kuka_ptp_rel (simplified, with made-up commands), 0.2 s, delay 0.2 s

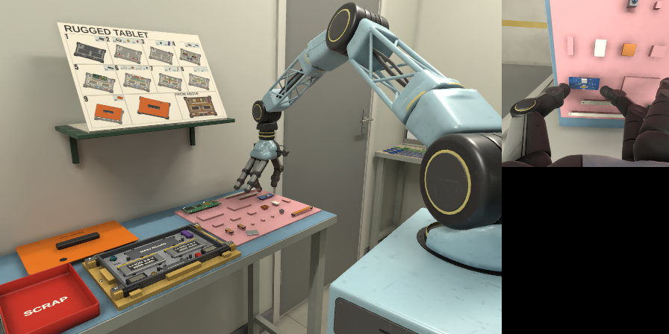R joints 39 56 21 71 -21 57 -100, 795 -382 66, -1 0 -100, 8 100 0, 55, tips 0 -40 176, 30 125 156, 0 38 178, -30 122 159. Torso joints 479. Base. Camera -9 570 461, 66 -71 -25, -73 -68 0

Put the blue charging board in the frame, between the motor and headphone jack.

PTP_REL {A1 -0.08, A2 0.53, A3 -0.14, A4 -0.06, A5 -0.12, A6 -0.46, A7 0.05}
GRIP(54.8)
